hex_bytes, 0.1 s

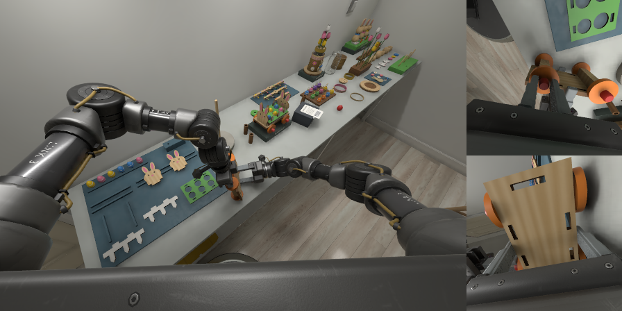R 12 676 379, -98 18 -11, 17 98 3, 99. L -13 603 316, 21 98 3, -11 -1 99, 22. Base. Camera 749, 0 81 59, 100 0 0

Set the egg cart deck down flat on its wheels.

8008008008008008002FD7FE8027FB800800800B58800800800
